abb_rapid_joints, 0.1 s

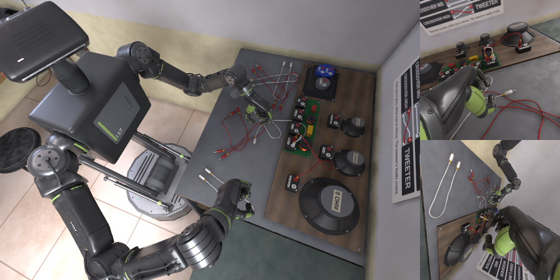R joints 68 34 -40 86 97 -78 -101, 576 -107 224, 68 35 -64, -54 83 -12, 10, tips 17 29 106, 18 65 107, 6 44 74, -10 40 66, -21 39 60. L joints 24 26 -2 112 38 -87 30, 521 232 60, 9 -39 -91, -99 -11 -4, 10, tips 18 -29 106, 18 -65 108, 6 -43 74, -10 -40 66, -22 -39 59. Torso joints 303. Base. Camera 568 -240 807, -24 40 -88, 93 36 -9
T_ROB_R: MoveAbsJ [68.5,34.4,-39.9,86.2,96.5,-78.3,-100.6], vmax, fine, tool0;
T_ROB_R: g_MoveTo 10.4;
T_ROB_R: Set_thumb [17.0,29.1,106.1];
T_ROB_R: Set_index [17.6,65.4,107.5];
T_ROB_R: Set_middle [6.5,43.6,73.8];
T_ROB_R: Set_ring [-9.9,39.7,65.7];
T_ROB_R: Set_little [-21.5,38.7,59.5];
T_ROB_L: MoveAbsJ [23.5,25.8,-1.6,111.7,37.6,-86.6,29.9], vmax, fine, tool0;
T_ROB_L: g_MoveTo 9.9;
T_ROB_L: Set_thumb [17.6,-29.2,106.3];
T_ROB_L: Set_index [17.7,-64.9,107.9];
T_ROB_L: Set_middle [6.5,-43.4,74.5];
T_ROB_L: Set_ring [-9.9,-40.2,66.1];
T_ROB_L: Set_little [-21.7,-39.2,59.3];
Set_torso [303.1];
Set_base [0.0,0.0,0.0];

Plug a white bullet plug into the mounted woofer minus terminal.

T_ROB_R: g_MoveTo 10.5;
T_ROB_R: Set_thumb [16.9,29.1,106.2];
T_ROB_R: Set_index [17.8,66.0,107.5];
T_ROB_R: Set_middle [5.7,43.8,73.9];
T_ROB_R: Set_little [-21.3,38.8,59.6];
T_ROB_L: MoveAbsJ [22.9,23.7,-3.6,112.4,32.0,-86.6,34.3], vmax, fine, tool0;
T_ROB_L: g_MoveTo 9.6;
T_ROB_L: Set_thumb [17.5,-29.1,106.3];
T_ROB_L: Set_index [17.4,-64.7,107.8];
T_ROB_L: Set_middle [6.5,-43.4,74.6];
T_ROB_L: Set_ring [-9.9,-40.2,65.9];
T_ROB_L: Set_little [-21.5,-39.3,59.1];
